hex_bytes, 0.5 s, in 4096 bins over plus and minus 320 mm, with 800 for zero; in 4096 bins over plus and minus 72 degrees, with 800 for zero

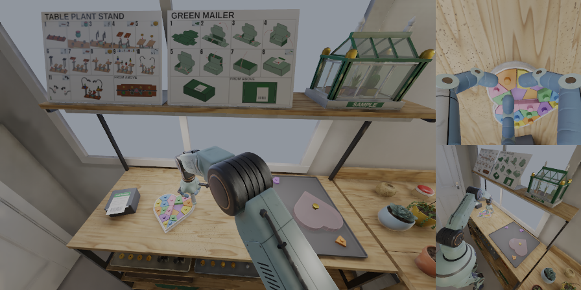R -131 650 448, 0 100 0, -62 0 -78, 32, tips 0 -24 133, 21 12 133, -20 12 133. Base. Camera 722, 0 58 81, 100 0 0

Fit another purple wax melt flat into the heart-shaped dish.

A0249B803807809CC4C6E800800800800800800800800800800800800
